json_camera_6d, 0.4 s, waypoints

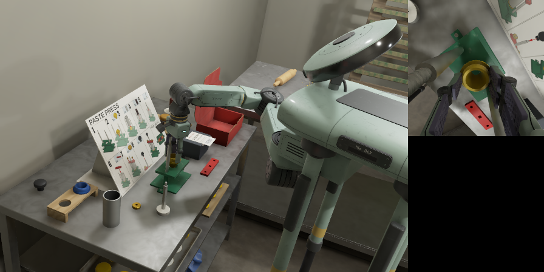R -112 71 1467, -13 88 46, -55 -45 70, 45. Base. Camera 1654, 13 -88 -46
{"arm": {"position": [-0.112, 0.071, 1.467], "rotation": [-0.822, 0.161, -0.547, -0.554, -0.452, 0.699], "gripper": 0.045}, "base": [0.000, 0.000, 0.000]}

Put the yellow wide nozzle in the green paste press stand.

{"arm": {"position": [-0.115, 0.090, 1.478], "rotation": [-0.822, 0.159, -0.547, -0.553, -0.453, 0.699], "gripper": 0.041}, "base": [0.000, 0.000, 0.000]}
